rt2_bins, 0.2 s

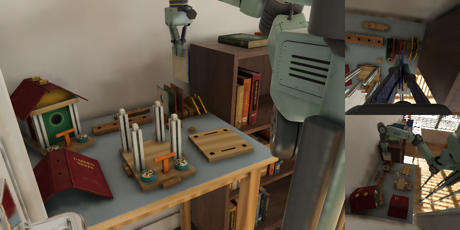R 797 -61 257, 0 0 -100, 11 -99 0, 3. Base. Camera -29 385 432, 82 -40 -41, -46 -89 -4

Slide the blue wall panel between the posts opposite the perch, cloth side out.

0 106 158 149 128 129 176 254 128 128 128
